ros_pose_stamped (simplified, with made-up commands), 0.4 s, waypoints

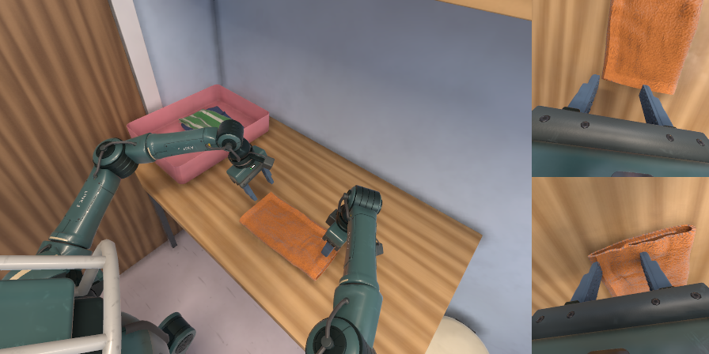R 603 -122 797, -1 14 -99, -100 0 1, 58. L 575 125 851, 27 -25 -93, -96 1 -28, 61. Base. Camera 181 -261 1475, 50 47 -72, 70 -72 2
right_pose: {position: {x: 0.6026, y: -0.1217, z: 0.7971}, orientation: {x: -0.705, y: 0.706, z: 0.052, w: 0.047}}
right_gripper: {position: 0.0575}
left_pose: {position: {x: 0.5747, y: 0.1248, z: 0.8513}, orientation: {x: -0.680, y: 0.709, z: -0.186, w: 0.009}}
left_gripper: {position: 0.0610}
base: {forward: 0.0000, left: 0.0000, turn_left: 0.000}

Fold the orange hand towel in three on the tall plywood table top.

right_pose: {position: {x: 0.5925, y: -0.1414, z: 0.8124}, orientation: {x: -0.691, y: 0.691, z: 0.152, w: 0.152}}
right_gripper: {position: 0.0873}
left_pose: {position: {x: 0.5746, y: 0.1245, z: 0.8513}, orientation: {x: -0.680, y: 0.709, z: -0.186, w: 0.009}}
base: {forward: -0.0001, left: 0.0000, turn_left: 0.000}
